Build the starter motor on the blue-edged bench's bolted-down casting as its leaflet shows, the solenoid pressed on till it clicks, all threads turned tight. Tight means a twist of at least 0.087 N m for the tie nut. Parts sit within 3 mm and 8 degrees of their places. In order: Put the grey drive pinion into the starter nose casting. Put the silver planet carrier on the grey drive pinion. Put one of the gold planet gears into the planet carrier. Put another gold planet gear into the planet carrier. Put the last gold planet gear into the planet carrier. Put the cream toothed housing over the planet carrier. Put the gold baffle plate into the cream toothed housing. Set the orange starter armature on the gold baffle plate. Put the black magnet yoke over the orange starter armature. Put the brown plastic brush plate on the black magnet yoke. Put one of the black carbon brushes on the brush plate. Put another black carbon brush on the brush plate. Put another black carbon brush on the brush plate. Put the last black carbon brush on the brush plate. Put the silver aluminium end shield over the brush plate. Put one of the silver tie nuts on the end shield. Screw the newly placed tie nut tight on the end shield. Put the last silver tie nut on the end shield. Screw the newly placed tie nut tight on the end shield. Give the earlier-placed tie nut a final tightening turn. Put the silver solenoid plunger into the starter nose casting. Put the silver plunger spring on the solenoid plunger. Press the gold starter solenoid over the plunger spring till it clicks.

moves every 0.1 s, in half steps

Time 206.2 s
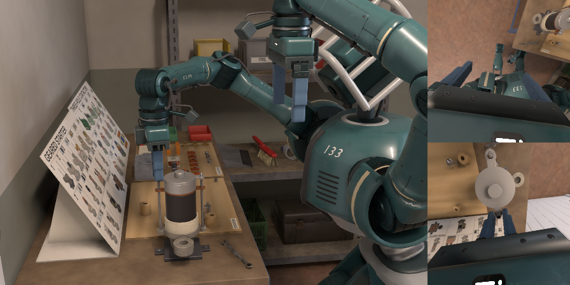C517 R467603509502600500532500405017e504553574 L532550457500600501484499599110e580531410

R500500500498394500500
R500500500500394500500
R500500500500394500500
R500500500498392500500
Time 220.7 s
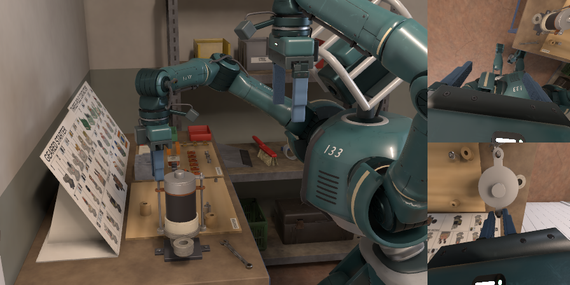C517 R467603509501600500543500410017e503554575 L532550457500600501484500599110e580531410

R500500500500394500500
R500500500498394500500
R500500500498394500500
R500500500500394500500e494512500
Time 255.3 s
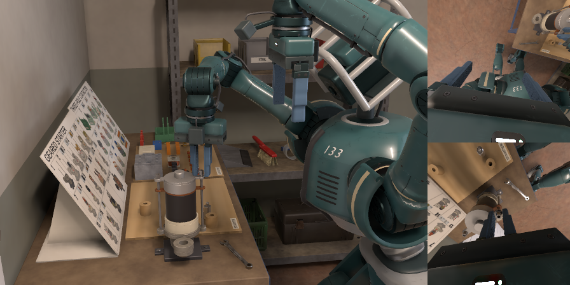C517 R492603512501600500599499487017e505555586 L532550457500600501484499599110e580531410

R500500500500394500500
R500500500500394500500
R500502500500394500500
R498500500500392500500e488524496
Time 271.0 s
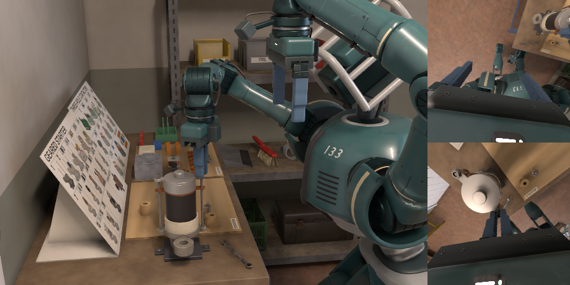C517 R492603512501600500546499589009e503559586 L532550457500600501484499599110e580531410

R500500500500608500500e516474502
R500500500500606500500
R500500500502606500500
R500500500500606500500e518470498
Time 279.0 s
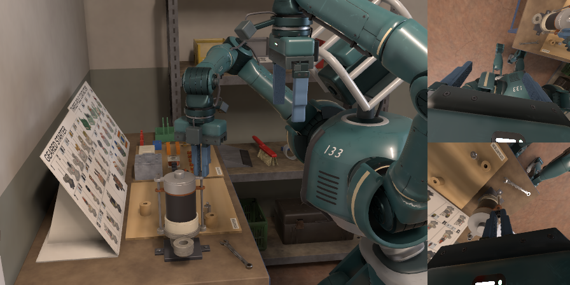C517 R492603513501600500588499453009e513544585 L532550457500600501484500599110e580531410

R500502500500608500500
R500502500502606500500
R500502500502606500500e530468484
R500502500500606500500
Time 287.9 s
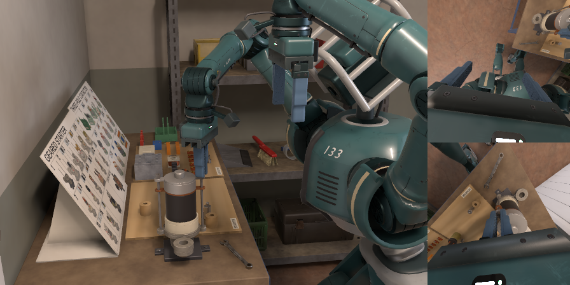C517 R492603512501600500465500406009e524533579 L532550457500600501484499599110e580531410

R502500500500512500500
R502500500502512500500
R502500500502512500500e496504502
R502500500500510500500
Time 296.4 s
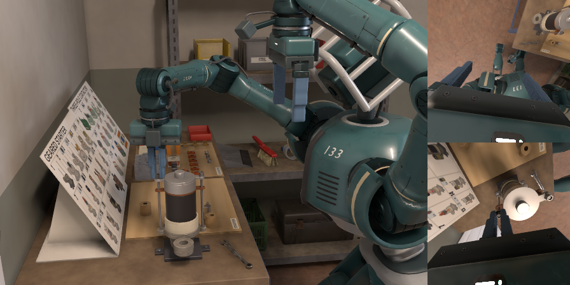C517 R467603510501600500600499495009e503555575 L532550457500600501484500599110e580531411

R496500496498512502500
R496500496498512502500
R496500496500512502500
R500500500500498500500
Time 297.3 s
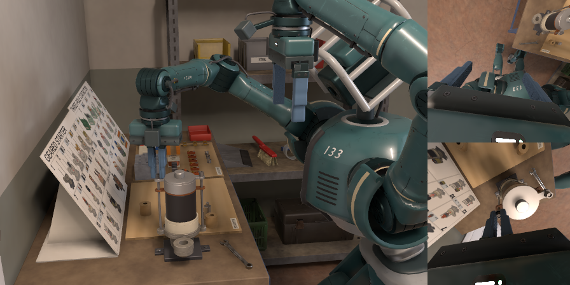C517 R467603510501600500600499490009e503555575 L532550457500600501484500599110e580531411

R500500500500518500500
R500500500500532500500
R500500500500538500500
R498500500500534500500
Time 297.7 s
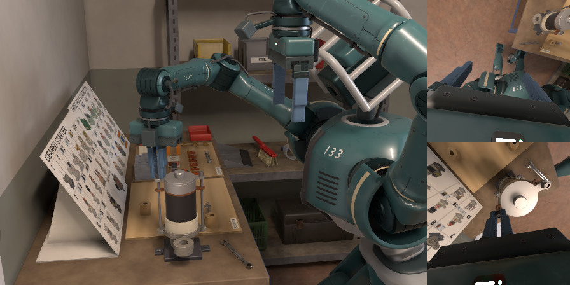C517 R467603510501600500595499469009e504554575 L532550457500600501484499599110e580531410

R498500500500520500500
hold
hold
R498500500500502500529
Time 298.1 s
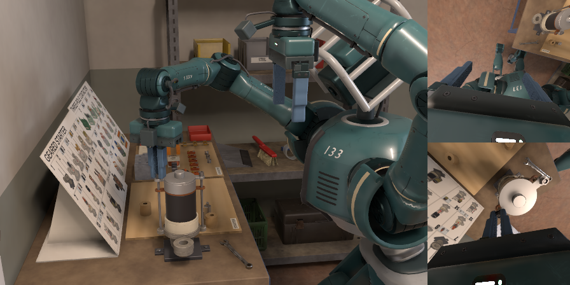C517 R467603510501600500593499464009e504554575 L532550457500600501484499599110e580531411

hold
hold
hold
hold
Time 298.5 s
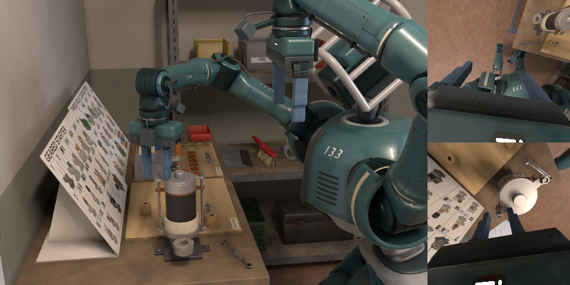C517 R467603510501600500593499463038e504554575 L532550457500600501484499599110e580531411

hold
R500496500
R502480500
R504458504500496500500
R512436514504490500500
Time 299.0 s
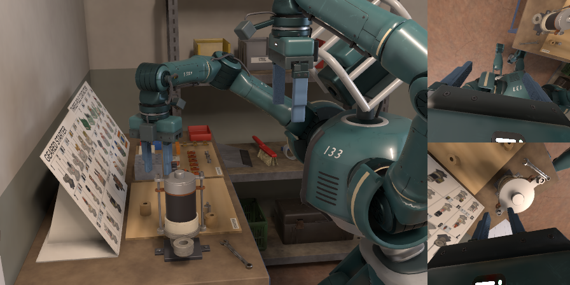C517 R467599510501600500593499464038e505552575 L532550457500600501484499599110e580531411

R522436532506482498500
R541472556508476498500
R551518576510472498500e521494576
R555546580512470498500
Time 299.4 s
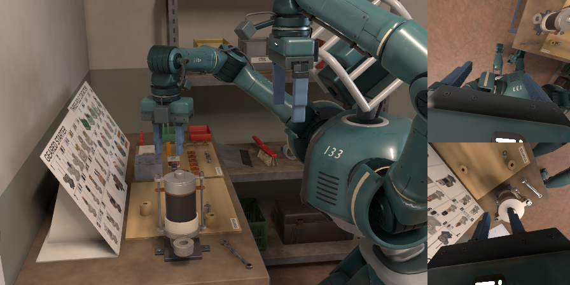C517 R475593521501600506598500480038e509549584 L532550457500600501484499599110e580531410

R553560576512470496500
R549568572512468498500
R547574570512468498500
R545576566512468498500
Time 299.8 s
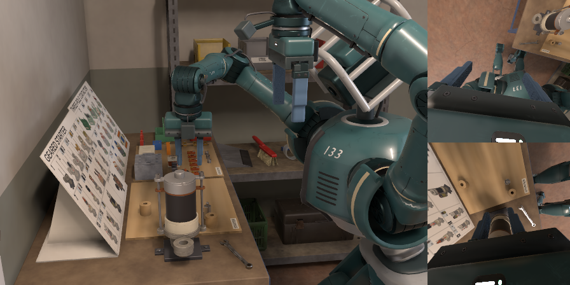C517 R485607536500599515600500503038e511554599 L532550457500600501484499599110e580531410

R541580560512470500500
R534584552512470500500e508528542
R528586544510472500500e504528530
R518578530508478502500
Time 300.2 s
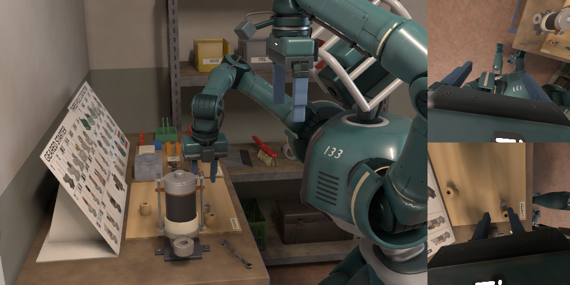C517 R493624548495597522597499525038e513560608 L532550457500600501484499599110e580531410

R510564518506484502500
R504544508504490500500
R502526502
R500512500500498500500
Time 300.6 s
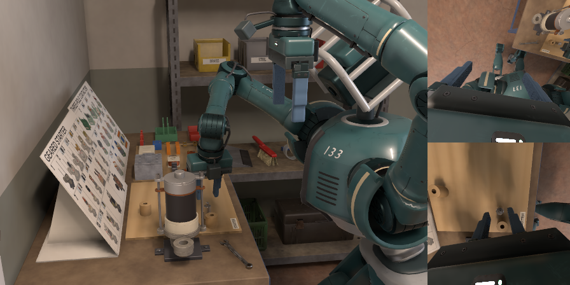C517 R494635550493597525594499533038e511565609 L532550457500600501484499599110e580531411

R500502500
hold
hold
hold
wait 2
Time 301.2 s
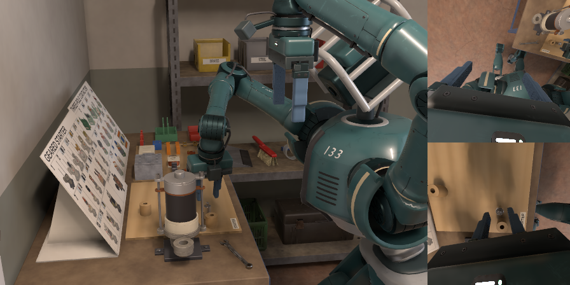C517 R494635550493597524594499533038e511565610 L532550457500600501484499599110e580531411

R500514500
R500528498
R502536498500502500500
R502536498
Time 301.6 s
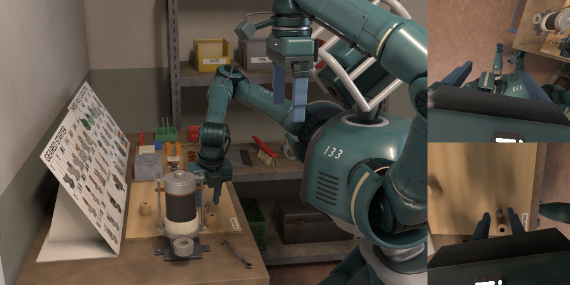C517 R494641550493597524595499532038e510567609 L532550457500600501484499599110e580531411

R502530500
R500522500
R500512500
hold
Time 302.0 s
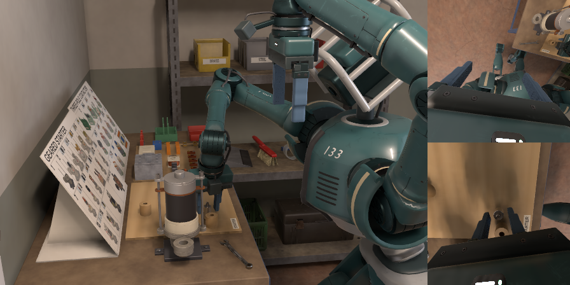C517 R494645550493597524595499532038e508569608 L532550457500600501484499599110e580531411

hold
hold
R500500500500500500474
hold
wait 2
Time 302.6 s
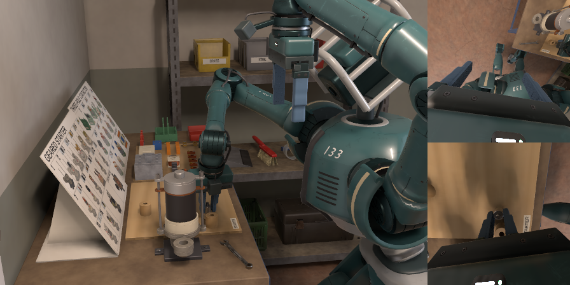C517 R494645550493597524595499532019e508569608 L532550457500600501484499599110e580531411

hold
hold
R500490500500500500493e504488500
R500472500
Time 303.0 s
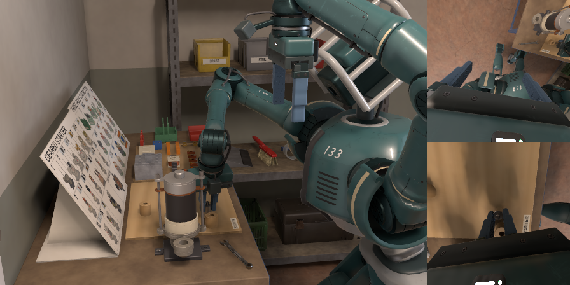C517 R494643550493597524595499532019e509569608 L532550457501600501484500599110e580531411

R500446500
R500418500
R500400494
R498394486e520454490
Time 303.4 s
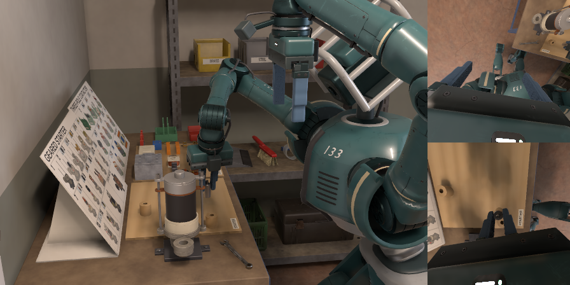C517 R494625549493597524595499532019e512562610 L532550457500600501484500599110e580531410

R494396472e514448474
R490400458
R487408444
R485418432
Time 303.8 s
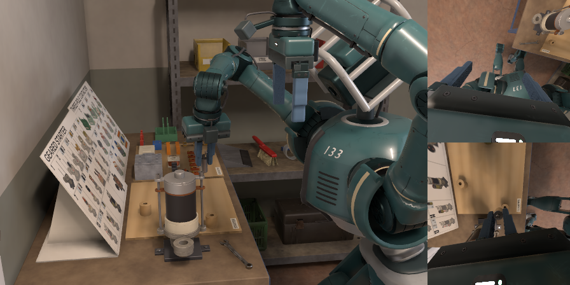C517 R492605539493597524595499532019e514552602 L532550457500600501484500599110e580531411

R481428420
R479436412e497454406
R479444406e507452400
R479450404e505466396
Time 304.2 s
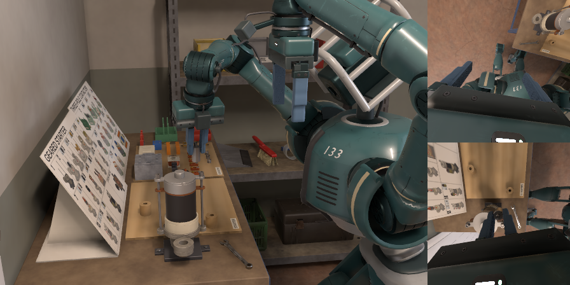C517 R488592520493597525595499532019e513543582 L532550457500600500484500599110e580531411

R477462400e499484394
R475476398500498500500e507488386
R477506404e505500394
R479542416e493520416
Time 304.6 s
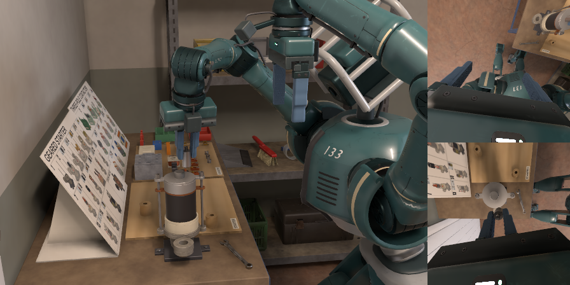C517 R484589500493597525594498533019e514541559 L532550456500600501484500599110e580531411

R483578440e482534446
R490600468e476536476
R496610490e472534496
R498610498e472534502
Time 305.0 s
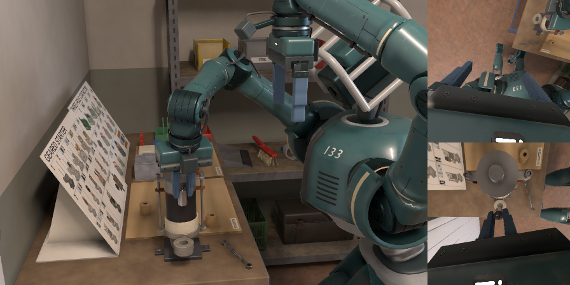C517 R482610493492597525594499533019e510548551 L532550457500600501485500599110e580531411

R498604500e470542504
R500588500e474540502
R500564500
R500540500
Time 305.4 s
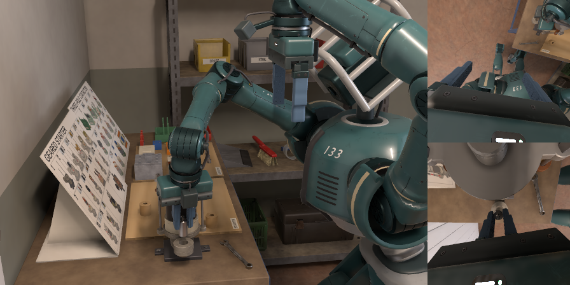C517 R482627493492597525594499533019e504556551 L532550457500600501484499599110e580531410

R502522500
hold
hold
hold
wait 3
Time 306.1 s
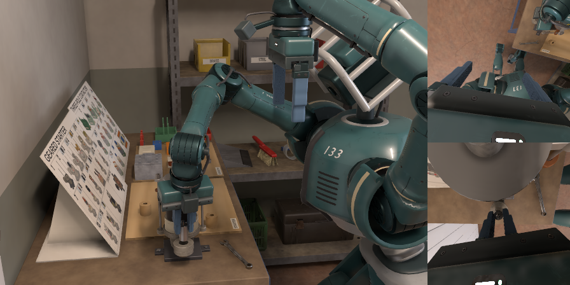C517 R482629493492597525594499533019e504557551 L532550457500600501484499599110e580531410

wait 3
R498502500
R498504500
R498506500
R500506500
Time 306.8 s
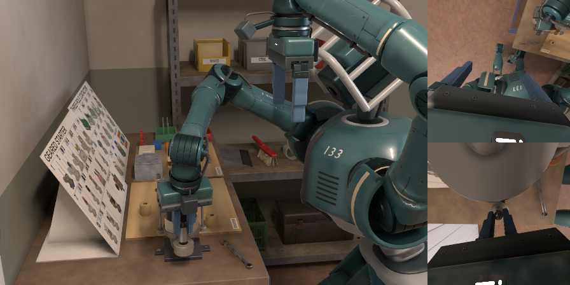C517 R482630493493597525594499533019e504557551 L532550457500600501484499599110e580531410

R500506500
R500504500
R500504498
hold
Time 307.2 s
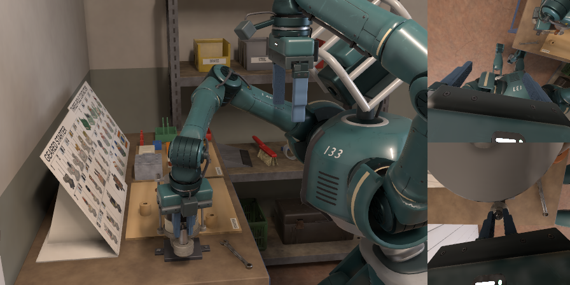C517 R482631493492597525594499533019e503558551 L532550457500600501484499599110e580531410

R500504500
hold
R500506500
R500508500
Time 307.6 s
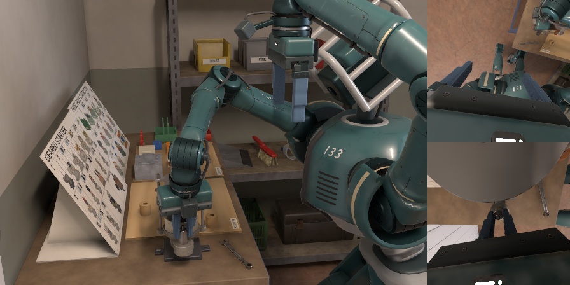C517 R482632493492597525594499533019e503558551 L532550457500600501484499599110e580531410

R500510500
R500510500
R500508500
R500506500
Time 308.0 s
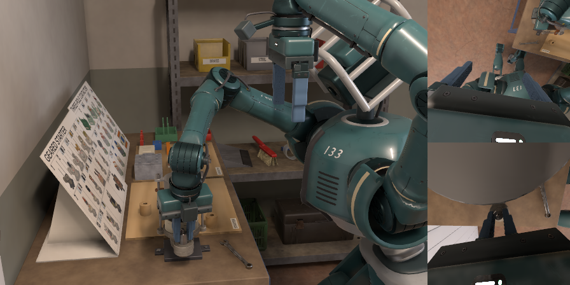C517 R482634493493597525594499533019e503559551 L532550457500600501484499599110e580531410

hold
hold
R500502500500500500515
hold
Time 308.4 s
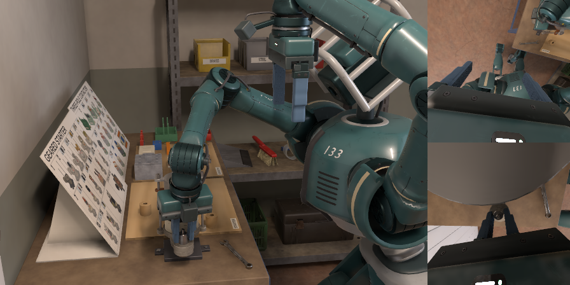C517 R482634493492597525594499533028e503560551 L532550457500600501484499599110e580531410

hold
hold
R500496500
R500480500
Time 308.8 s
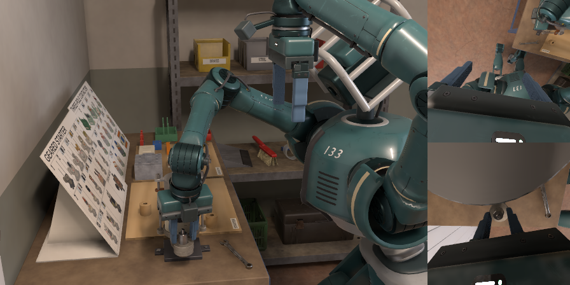C517 R482634493493597525594499533034e503560551 L532550457500600501484499599110e580531410

R500458500
R500430500500506500500
R500408502500514500500
R500396506500522500500
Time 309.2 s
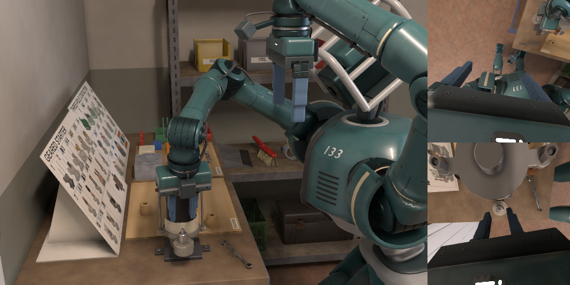C517 R482618494494597525596499527034e505554552 L532550457500600501484499599110e580531410

R500392514500526500500
R496402534500530500500e524460520
R491416558500532500500
R485444584502532500500
